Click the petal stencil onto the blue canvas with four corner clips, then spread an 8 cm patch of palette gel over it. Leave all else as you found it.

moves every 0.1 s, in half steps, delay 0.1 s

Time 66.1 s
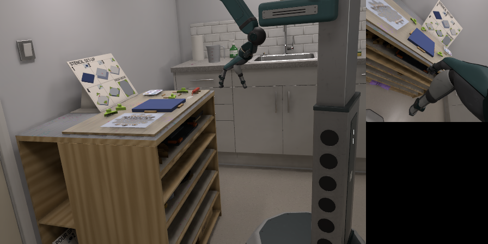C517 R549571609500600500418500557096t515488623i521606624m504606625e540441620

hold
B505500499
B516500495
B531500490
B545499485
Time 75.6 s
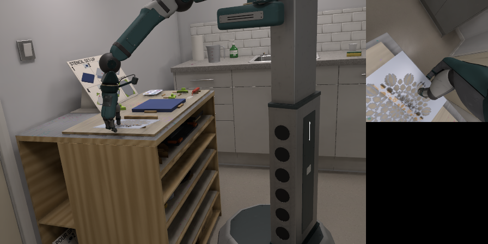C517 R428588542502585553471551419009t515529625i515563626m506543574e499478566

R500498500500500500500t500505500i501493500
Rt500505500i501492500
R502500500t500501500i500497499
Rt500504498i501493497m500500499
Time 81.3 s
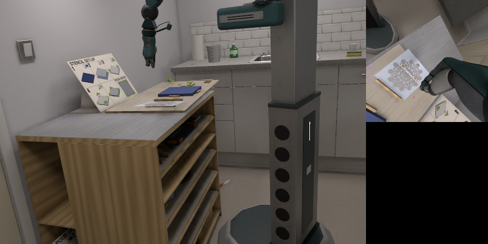C517 R459543633499579562472559424000t515540624i517551625m506543568e512410613

R512496614501526508500t500490500i498516502m500500506
R514496615503524507500t500493500i498512500
R519494612503524507500t500492500i499511499
R525494611503524507500t500496500i499508499
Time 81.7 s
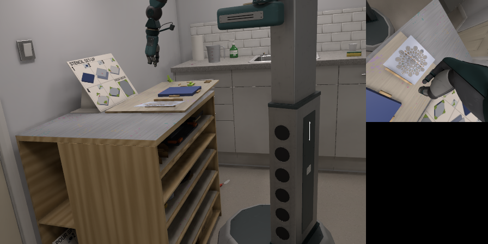C517 R462542655507578562457559431006t515531624i516561628m506543574e514411624

R530496612503524507500t500495500i499506499
R535498611503524507500
R539496611505524507500t500498500i500501499
R545496607505522507500
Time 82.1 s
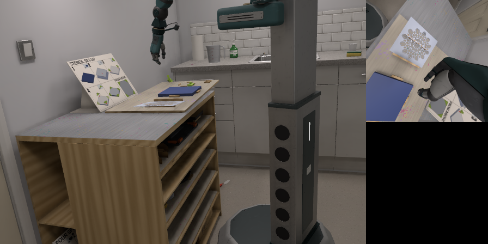C517 R468541677514577562442558442014t515526624i515568626m507543575e519412635

R550496604505522505500
R556498601505522505500
R560498601505522505500
R563498598505522505500
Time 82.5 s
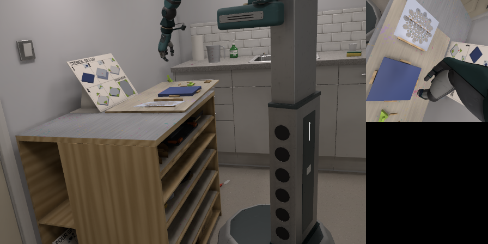C517 R478541699521576562431557454015t515525624i515568625m507543575e525414645

R567496595505522505500
R570498590507522505500
R576498587507522505500
R579498585507522505500t501501500
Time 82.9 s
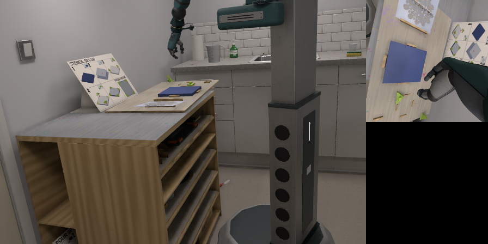C517 R492540718529574561423556468015t515525624i515568625m507543575e532416654

R581498582507520503500
R584498580507520503500
R588498577507520503500
R587498573507520503500
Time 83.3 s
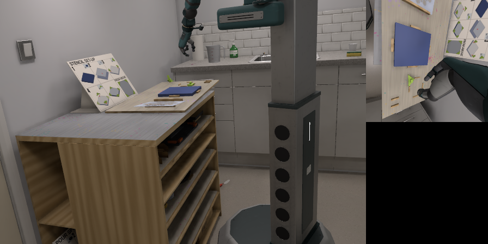C517 R509540735536572559418554483015t515526624i515568625m507543575e541418662

R587498571507520503500
R572498556505516503500
R542500531502508502500
R515500513502502500500
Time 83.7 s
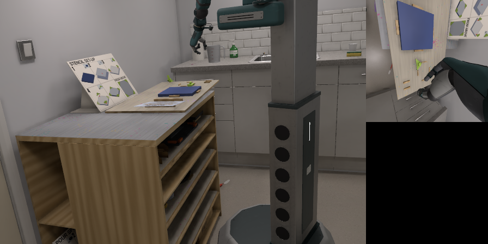C517 R526540749542571556415553497015t515526624i515568625m507543575e549421667

R503500504
hold
hold
Rt500499501i500501501
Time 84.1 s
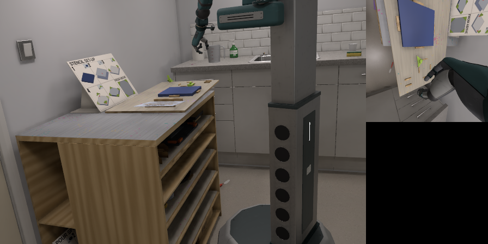C517 R528540751543570556415553498015t515526624i515568625m507543575e550422668

Rt499492502i500510502m499500508
Rt499479502i501519502m498512532
Rt500469499i504530499m497541547
Rt501470497i502527497m498554540
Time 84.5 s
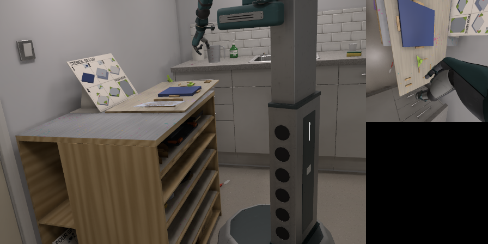C517 R528540751543570557415553498036t514513626i516582628m505547596e550421668

Ri505518497m500547519
Rt500490498m501528504
Rm500514499
hold
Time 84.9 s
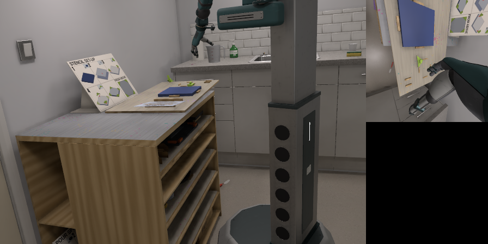C517 R528540751543570557415553498096t515488623i521604625m504601626e550421668

Rm500503500
R484502489495510505500t500510501i500489500m500488500
R447508469485530517500t500512501i500488500
R418512453478548523500t500515501i500488500m500488500
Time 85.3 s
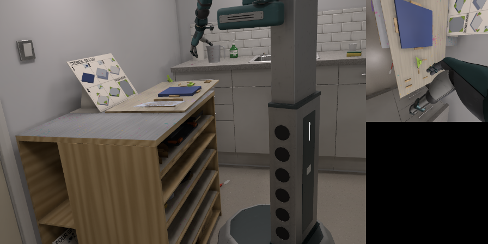C517 R525540749544573552414551501091t515493624i521598626m504600625e550422668

R406514445474556525500t500512500i500489500m500488500
R407518440474558523500t500512500i500494500m500488500
R411520440473558519500t500506500i500495500m500495500
R413522437473560517500t500505500i500496500m500496500
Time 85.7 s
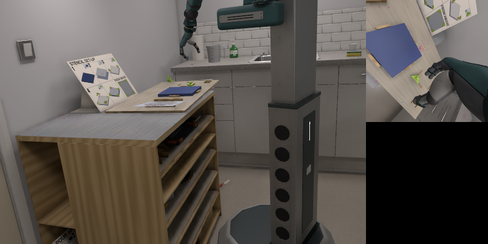C517 R507544736544588519412538528062t515508624i521586625m504584625e541424666

R416526433474562515500t500505500i500495500
R419528430476562513500t500502500i500497500
R425528427476562511500t500506500i500496500m500497500
R429532424477564508500t500499500i500501500m500499500
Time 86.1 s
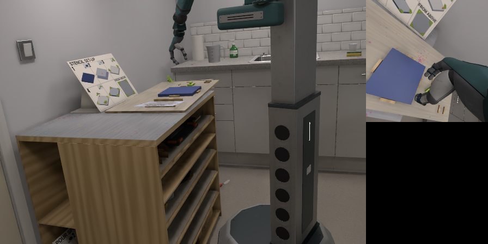C517 R489550721535592484427538558054t515512624i521581625m504582625e533429663

R432534421479564508500i500501500
R438538418481564506500
R443540417480564502500
R447542414482564499500
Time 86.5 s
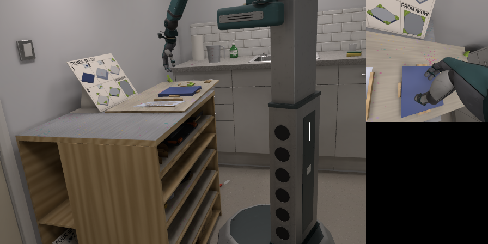C517 R475557704517589457458546578054t515512624i521582625m504581625e524434659

R451544412483564497500
R455544411485564497500
R460548410487564494500
R463550413489560494500
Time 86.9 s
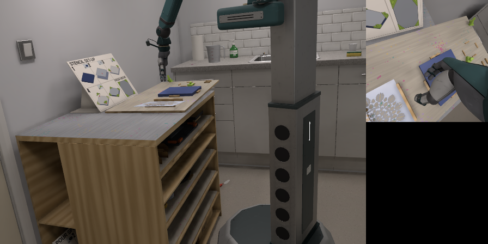C517 R464566685495583444497556583055t515512624i521582625m504581625e516439653

R469554422491550494500
R477556443495536495500
R488558470497520496500
R495554487
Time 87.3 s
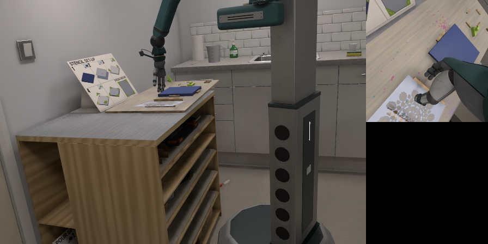C517 R458578670481580443525560576055t515512624i521582625m504581625e508446647

R499546492
R496534489
R495518483
R492504479
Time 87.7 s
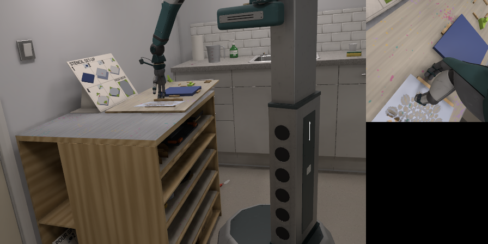C517 R457586668480580443527560575055t515512624i521582625m504581625e506455646

R494498477
R491498473
R489500465
R488504458i500496500
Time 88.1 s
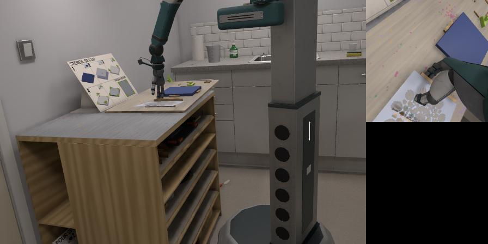C517 R455586664480580443526560575061t515512624i521587625m504588625e505454644

R484506448i500491500m500490500
R482510440i500486501m500484500
R482512438i500481501m501479500
R487508452i500482500m501480499
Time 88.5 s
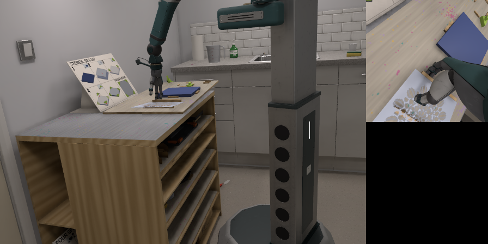C517 R453585657479580443526560575064t515511624i521590625m504591625e503453641

R492506471i500484500m500481499
Ri500486499m500483498
Ri500488499m500485498
Rm500485498
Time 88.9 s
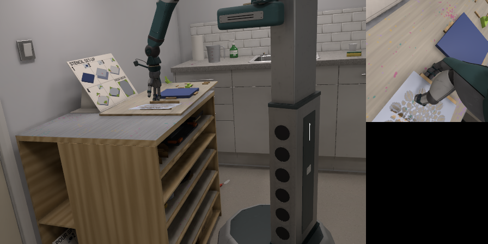C517 R452586654480580443526560575056t515512624i521581625m504583626e501453638

hold
Rm500485497
R496500480
R491498461
R485500444
R484500438m500484496
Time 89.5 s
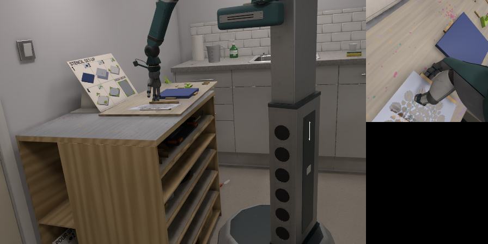C517 R451586650480580443526560575055t515512624i522581625m504583626e501453636

R484498440
R485498442i499492500
R483498444
R483496442m499486497
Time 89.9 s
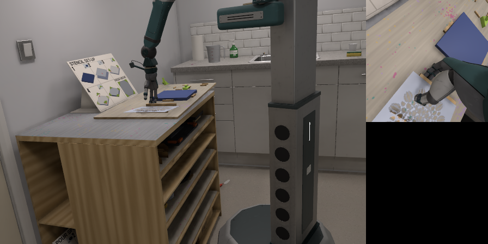C517 R448587640480580443526560575054t515512624i521580626m504581625e498452630

R483496442i499493499
R483498442i499493499
R483498442m500487497
R483498442i500494499
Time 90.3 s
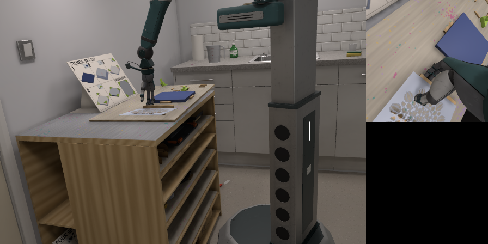C517 R445586630480580443526560575054t515512624i520580625m503581625e496452624

R482498440
R481498441i500495499
R481498443i500495500
R481498443m501487498
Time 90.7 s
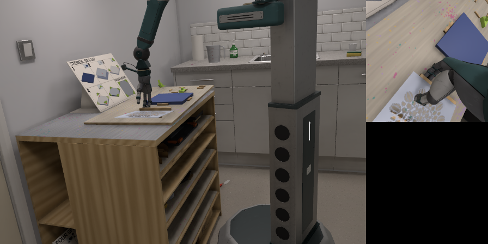C517 R442586620480580443526560575054t515512624i521580625m503582625e494452617

R481498443i500496500
R481500443
R482500440i500495500
R482500440
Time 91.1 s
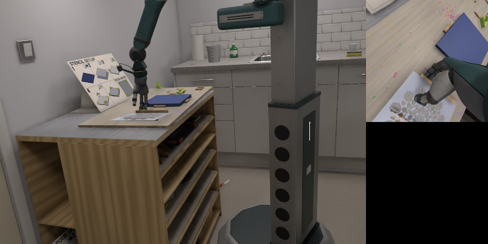C517 R439586610480580443527560575055t515512624i521581625m504582625e493453611

R481500441i500495500
R481500441
R481500443
R481500445
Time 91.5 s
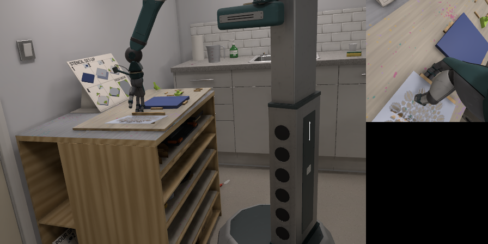C517 R436586600481580443527560575055t515512624i521582626m504583625e492454604

R482500448
R484500450i500495499m500485497
R485500454
R485500456
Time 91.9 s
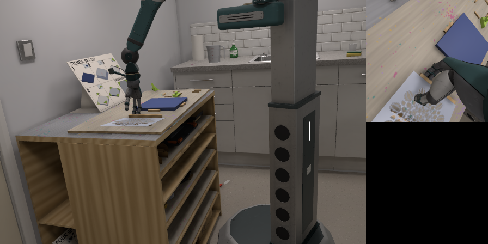C517 R433586592481580443527560575055t515512624i521581625m504582625e492455599

hold
R497498494i500496500
R503482514
R503450518
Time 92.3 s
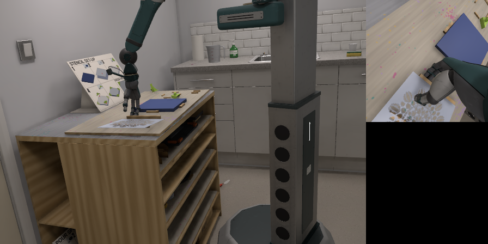C517 R433586589481580443527560575051t515512624i521579625m504578625e491456596

R503426516i500503500m500493498
R505420513m500508502
R504434511i500504501m500512503
R501462508i500502500m500512502
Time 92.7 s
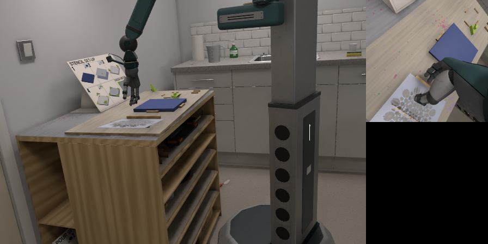C517 R433572592480580443526560575050t515512624i521580625m504573624e493444598

R501486504i500501500
hold
R500500498
hold
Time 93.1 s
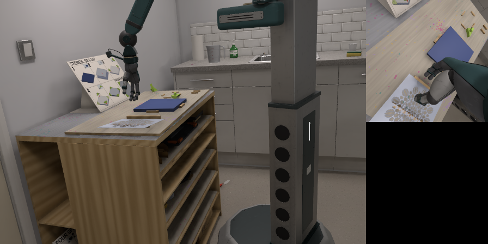C517 R433568593480580443526560575055t515512624i521582625m504582625e495440599

hold
B500500499
B500500494
B500500486
B500500478
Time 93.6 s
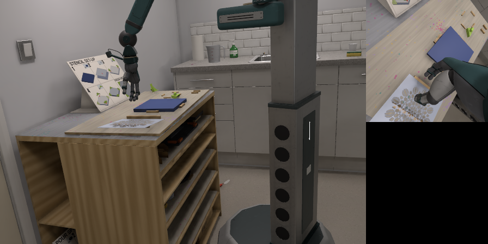C517 R433569593480580443527560575055t515512624i521582625m504582625e495440599

R500500502 B500500470
R500500502 B500500463
R500500502 B500500456
B500500449
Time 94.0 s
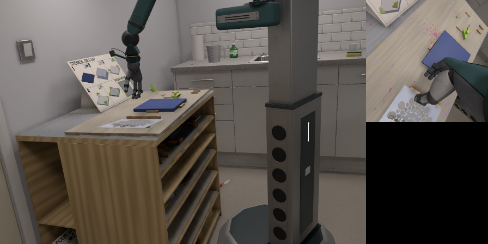C517 R434569606475580445533560573055t515512624i521582625m504582625e496440607

R500500502 B500500442
B500500437
R500498502 B500500432
R500498502 B500500428
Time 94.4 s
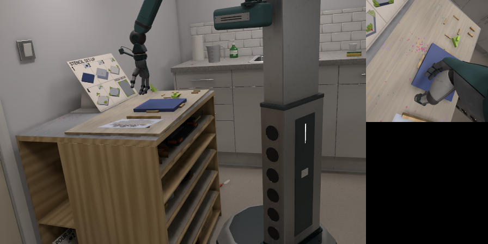C517 R439569631467580450544560566055t515512624i521582625m504582625e500440622

B500500423
R502500502 B500500419
B501500416
B501500415
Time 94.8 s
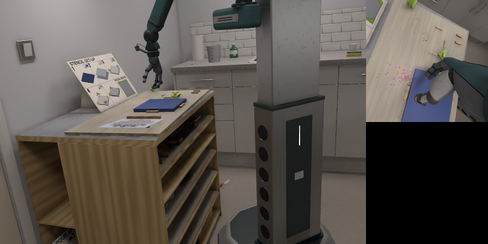C517 R452569663456580459558560555055t515512624i521582625m504582625e510440641

B500500414
B500500413
B500500413
B500500414
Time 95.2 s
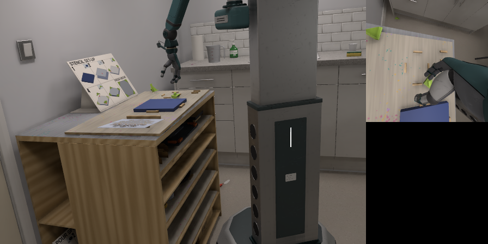C517 R475569695448580471570560539055t515512624i521582625m504582625e525440659

B500500415
B500500418
B500500422
B500500425
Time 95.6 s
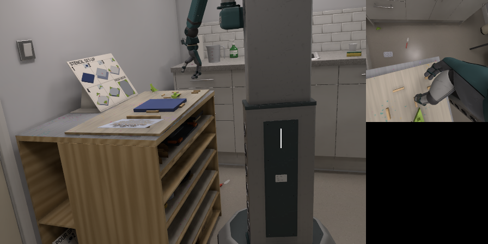C517 R505569719442580484577560521055t515512624i521582625m504582625e544440672

B501500429
B500500434
R500500500 B500500440
R498500498 B500500446
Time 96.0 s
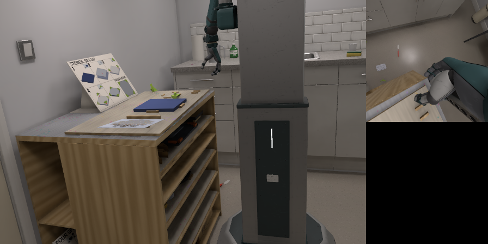C517 R537569735440580498580560502055t515512624i521582625m504582625e566440680

B500500453
B500500460
B500500467
B500500474
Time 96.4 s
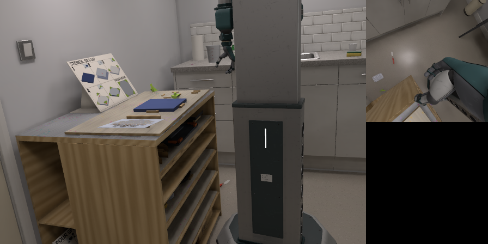C517 R554569740440580505580560493055t515512624i521582625m504582625e575440682

R498500498 B500500482
B501500490
B502500497
B509500500
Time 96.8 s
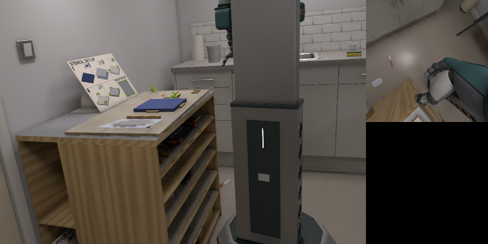C517 R563569741440580509579560488055t515512624i521582625m504582625e581440683

B519500501
B530500500
R503502506 B540500499
B549500499
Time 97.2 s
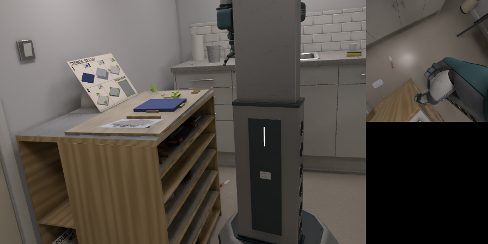C517 R566568747441580509579560488055t515512624i521582625m504582625e584440689

B557500500
B563500500
B567500500
B569500500
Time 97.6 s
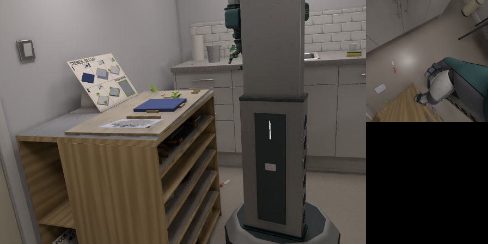C517 R577568768441580509579560488055t515512624i521582625m504582625e595440709

B570500500
B568500500
B565500500
B561500500
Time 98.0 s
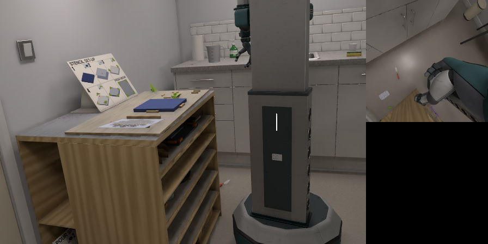C517 R592569793440580509579560488055t515512624i521582625m504582625e609440734

B554500500
B546500500
B537500500
B528500500
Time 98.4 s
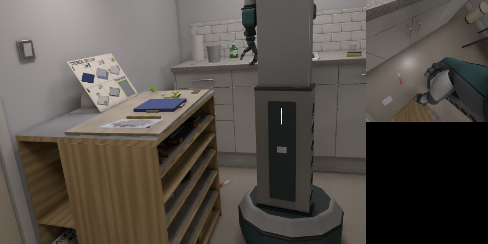C517 R603569814440580509579560488055t515512624i521582625m504582625e621440754

B517500500
B507500502
B504500508
B507500519
